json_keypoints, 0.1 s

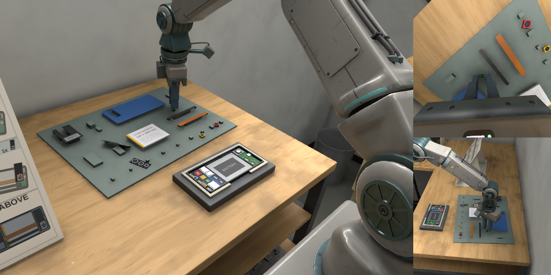R 679 -130 34, 0 0 -100, -87 49 0, 17. Camera 33 378 479, 59 -58 -56, -67 -74 7
{"arm": {"points": [679.1, -129.5, 153.7, 695.1, -138.8, 33.7, 662.8, -120.7, 33.7]}}

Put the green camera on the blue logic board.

{"arm": {"points": [679.4, -128.6, 141.5, 695.2, -138.1, 21.5, 663.3, -119.5, 21.5]}}
